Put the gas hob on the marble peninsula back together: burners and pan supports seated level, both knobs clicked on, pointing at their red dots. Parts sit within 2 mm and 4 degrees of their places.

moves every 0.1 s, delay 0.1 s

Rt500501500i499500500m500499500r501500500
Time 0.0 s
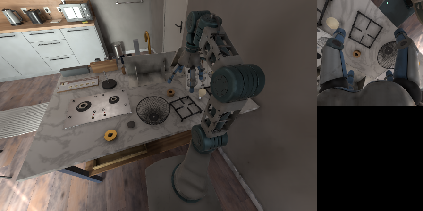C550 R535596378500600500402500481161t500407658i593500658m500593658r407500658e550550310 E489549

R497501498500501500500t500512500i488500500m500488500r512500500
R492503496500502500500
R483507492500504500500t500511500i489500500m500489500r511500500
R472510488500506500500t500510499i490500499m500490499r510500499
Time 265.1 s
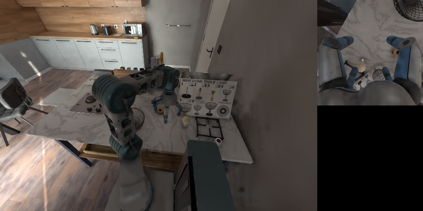C544 R511630370500600500519500598122t500430657i570500657m500571658r430500658e461552316 E417543

B452500500
B458500500
B466500500
B475500500
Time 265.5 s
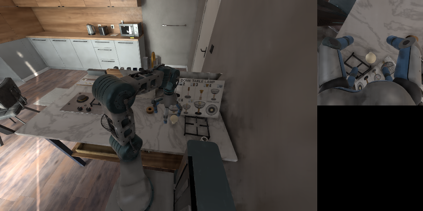C544 R511630370500600500519500598122t500430657i570500657m500571658r430500658e464552316 E417543

B484500500
B492500500
hold
hold
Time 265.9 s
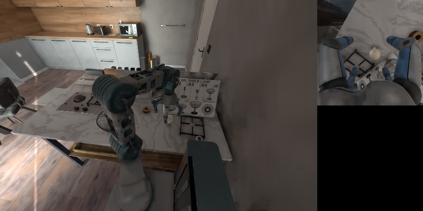C544 R511630370500600500519500598122t500430657i570500657m500571658r430500658e464552316 E417543

hold
hold
R505502499
R512505498
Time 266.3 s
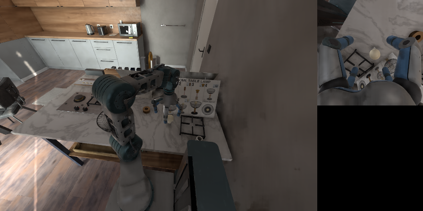C544 R512630370500600500519500598122t500430657i570500657m500571658r430500658e465552316 E417543

R524510497
R534514496
R543518494
R549520493
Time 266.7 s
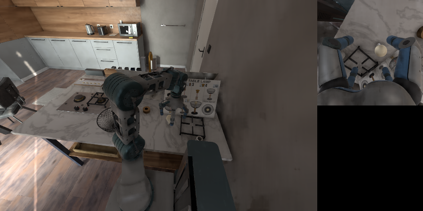C544 R523635368500600500519500598122t500430657i570500657m500571658r430500658e470553319 E417543

R547519494
R540517495
R529515496500501499500
R520515498
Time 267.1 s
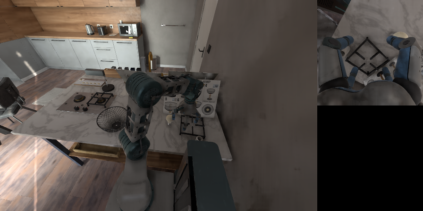C544 R541643366499600500519500598122t500430657i570500657m500571658r430500658e485555325 E417543

R510513499
R503509499
R499504499
R499501500
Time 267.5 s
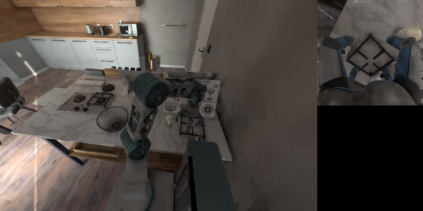C544 R545648365500600500519500598122t500430657i570500657m500571658r430500658e490556327 E417543

hold
hold
R500500500
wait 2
R500506500
R500514500
R501526501
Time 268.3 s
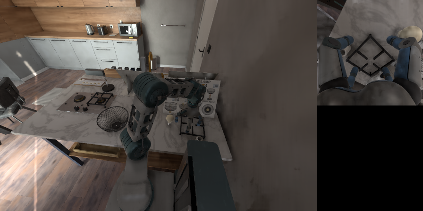C544 R545650366500600500520500598122t500430657i570500657m500571658r430500658e491557328 E417543

R501535501
R500534501
R499528500
R499520500
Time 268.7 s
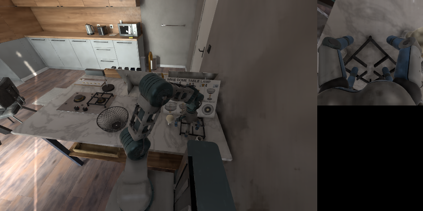C544 R545664366500600500520500598122t500430657i570500657m500571658r430500658e496560332 E417543

R500512500
R500505500
hold
hold
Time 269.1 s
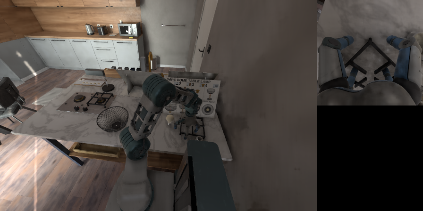C544 R546669366500600500520500598122t500430657i570500657m500571658r430500658e498561333 E417543

Rt500507500i494500500m500495500r505500500
Rt500513500i488500500m500488500r512500500
Rt500513500i488500500
Rt500513500i488500500m500489500r511500500
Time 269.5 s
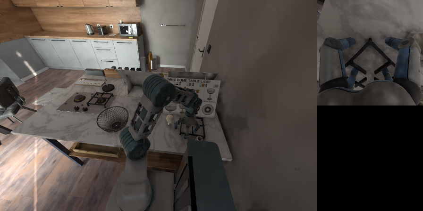C544 R546668366500600500520500598107t500438657i564500658m500564658r436500658e498561333 E417543

Rt500512500i488500500m500494500r512500500
Rt500512500i488500500m500501500r499500500
Rt500512500i488500500
Rt500511501i488500500
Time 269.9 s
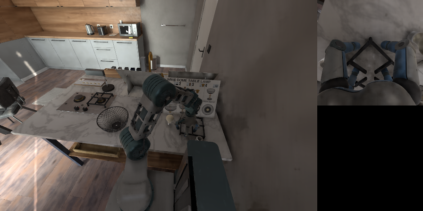C544 R546669366500600500520500598089t500455657i549500658m500562658r440500658e498561333 E417543

Rt500505500i489500500
Rt500506498i489500497m500485499r514500499
Rt500515494i477500492m500469495r529500495
Rt500523491i466500486m500458491r540500491
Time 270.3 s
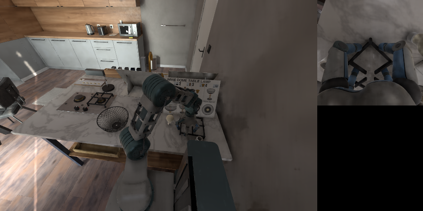C544 R545668366500600500520500598085t500457658i544500658m500561658r440500658e497561333 E417543

Rm500461491r538500491
Rr537500491
hold
Rt500521492
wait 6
R500493500
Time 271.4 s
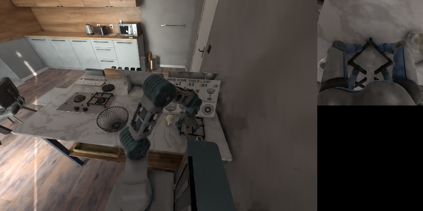C544 R546669366500600500520500598083t500458656i544500657m500560658r442500657e498561333 E417543

R500486500
R500474500
R500461500
R501448500
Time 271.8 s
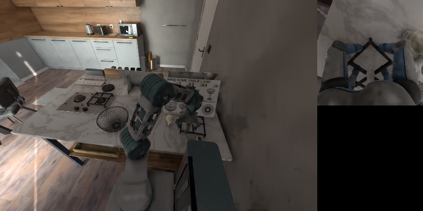C544 R545661366499600499519501598083t500458656i543500657m500560658r442500658e496560331 E417543

R499442500
R492443501
R483448502501499499500
R471459504501498499500
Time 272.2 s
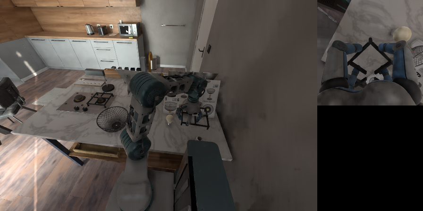C544 R543638366499600500520501598083t500458656i543500657m500560658r442500658e488555326 E417543

R459471505
R448483506500498499500
R442492507500497499500t500521493i467501487m501461491r537501491
R441497507i467501487m501461491r537501491
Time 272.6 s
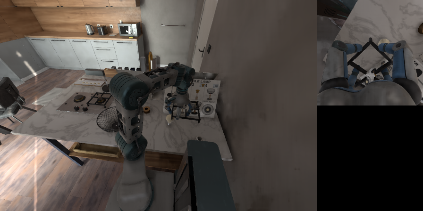C544 R524627368500600499517501599083t500458656i543500657m500560658r442500658e474553320 E417543

R443498507501498500500i467501487m501461491r537501491
R449498506501498500500i467501487m501461491r537501491
R455498505501498500500i467501487m501461491r537501491
R464498504i467501487m502461491r537501491
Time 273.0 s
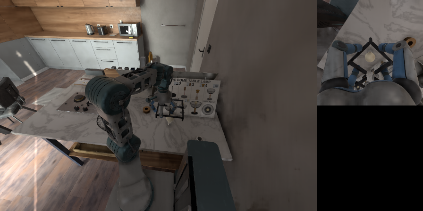C544 R498627372499600499514501599083t500458656i543500657m500560658r442500658e459552313 E417543

R473498503501499499500i467502487m502461491r537501491
R482498503501499499500i467502487m502461491r537501491
R489498502i467502487m502461491r537501491
R495498501i467502487m502461491r537501491
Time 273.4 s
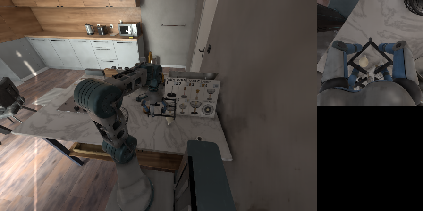C544 R489627373500600499513501599083t500458656i543500657m500560658r442500658e455552310 E417543

Ri467502487m502461491r537501491
Ri467502487m502461491r537501491
Ri467502487m502461491r537502491
Ri467502487m502461491r537502491
Ri467502487m502461491r537502491
R500499499i467502487m502461491r537502491
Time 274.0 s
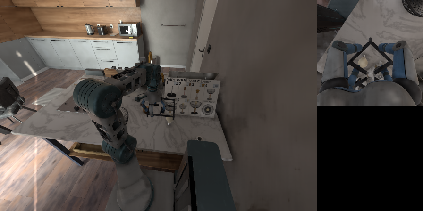C544 R489627373499600499513501599083t500458656i543500657m500560658r442500658e455552310 E417543

R500499499502499498500i467502487m502461491r537502491
Ri467502487m502461491r537502491
R500498500501500499500i467502487m502461491r537502491
Ri467502487m502461491r537502491
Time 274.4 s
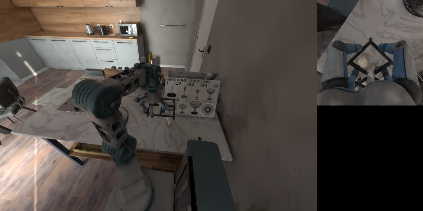C544 R489628373500600500512500599083t500458656i543500657m500560658r442500658e455552310 E417543

Rt500520494i467502487m502461491r537502491
Ri467502487m502461491r537502491 B501500500
Ri467502487m502461491r537502491 B506500500
Ri467502487m503462491r537502491 B514500500
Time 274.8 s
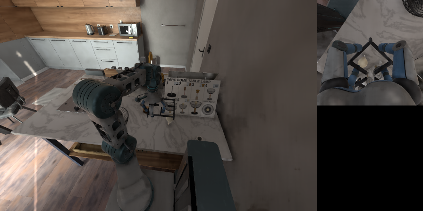C544 R489628373499600500512500599083t500458656i543500657m500560658r442500658e454552310 E417543

Ri467502487m503462491r537502491 B521500500
Ri467502487m503462491r537502491 B528500500
Ri467502487m503461491r537502491 B534500500
Ri467502487m503461491r537502491 B540500500
